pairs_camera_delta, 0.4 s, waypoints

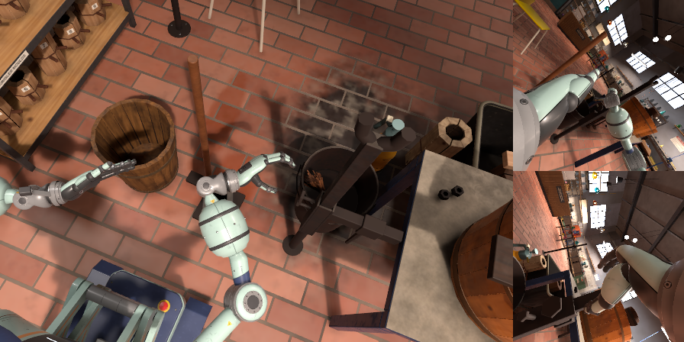R 71 15 1050, 84 34 42, 46 -86 -23, 80, tips 15 -1 124, 21 94 125, 4 94 125, -13 95 121. L -371 63 946, 89 44 -12, -45 80 -40, 28, tips 55 -104 75, 26 -140 101, 5 -154 102, -18 -145 97. Camera 1719, 7 -39 -92

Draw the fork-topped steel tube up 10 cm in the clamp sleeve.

R: position x=+23 y=+30 z=+67 rotation rx=-23.2 ry=+8.7 rz=-3.2 grip=+1 thumb thumb_x=+0 thumb_y=-1 thumb_z=+0 index index_x=+0 index_y=+1 index_z=+0 middle middle_x=+0 middle_y=+0 middle_z=+0 ring ring_x=+0 ring_y=+1 ring_z=+0 | L: position x=+0 y=+0 z=+0 grip=+1 thumb thumb_x=+0 thumb_y=+0 thumb_z=+0 index index_x=+1 index_y=-2 index_z=-3 middle middle_x=+0 middle_y=+0 middle_z=+0 ring ring_x=+0 ring_y=+0 ring_z=+0
